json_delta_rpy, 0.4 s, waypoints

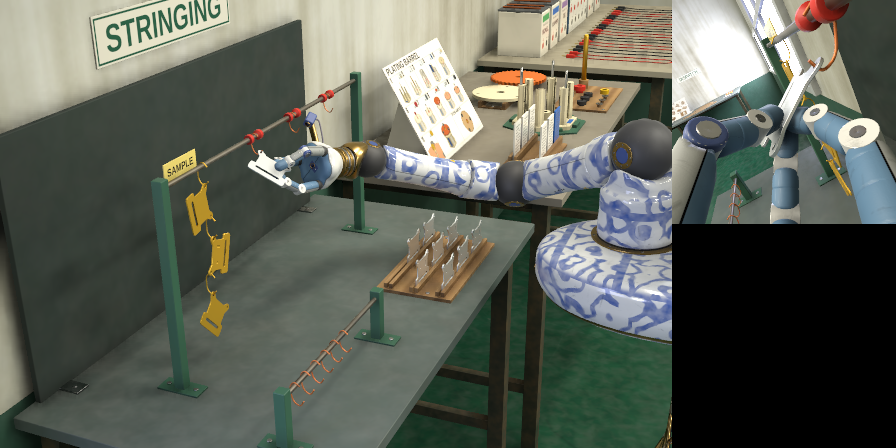R 655 269 303, 29 94 18, 58 -2 -82, 0, tips 0 -9 146, 6 5 145, -5 5 145. Base. Camera -136 1674 855, 40 -83 -38, -91 -42 -4

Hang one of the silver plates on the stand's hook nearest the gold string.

{"arm": {"position": {"x": 25.7, "y": -9.4, "z": -17.2}, "rotation": {"roll": -14.9, "pitch": -24.1, "yaw": -1.5}, "thumb": {"thumb_x": 0.0, "thumb_y": 13.6, "thumb_z": -7.6}, "index": {"index_x": -13.0, "index_y": -9.0, "index_z": -9.0}, "middle": {"middle_x": 13.0, "middle_y": -9.8, "middle_z": -9.8}}, "base": {"forward": -0.2, "left": 0.0, "turn_left": 0.0}}
